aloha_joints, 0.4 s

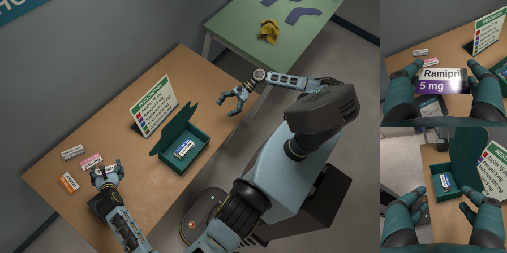R joints -32 64 7 110 117 -57 2, 356 -259 1060, 19 80 -57, 97 -23 0, 63, tips 19 -40 131, 19 40 131, -19 40 131, -19 -40 131. L joints 0 57 -11 98 80 -38 58, 545 326 1071, 67 -41 -62, -52 -85 0, 81, tips 19 52 134, 19 -45 135, -19 -59 132, -19 58 132. Torso joints 912. Base. Camera 153 449 2105, 22 -43 -88, -77 -63 11
[0.004, 0.987, -0.192, 1.703, 1.401, -0.655, 1.011, 0.72, 0.019, 0.052, 0.134, 0.019, -0.045, 0.135, -0.019, -0.059, 0.132, -0.019, 0.058, 0.132, -0.565, 1.116, 0.129, 1.920, 2.048, -0.998, 0.042, 0.57, 0.019, -0.040, 0.131, 0.019, 0.040, 0.131, -0.019, 0.040, 0.131, -0.019, -0.040, 0.131, 0.912, 0.000, 0.000, 0.000]

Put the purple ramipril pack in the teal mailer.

[0.000, 0.990, -0.189, 1.708, 1.400, -0.654, 1.014, 0.72, 0.019, 0.052, 0.134, 0.019, -0.045, 0.135, -0.019, -0.045, 0.135, -0.019, 0.044, 0.134, -0.574, 1.115, 0.136, 1.924, 2.049, -0.998, 0.040, 0.57, 0.019, -0.040, 0.131, 0.019, 0.040, 0.131, -0.019, 0.039, 0.131, -0.019, -0.040, 0.131, 0.912, -0.005, -0.007, 0.014]
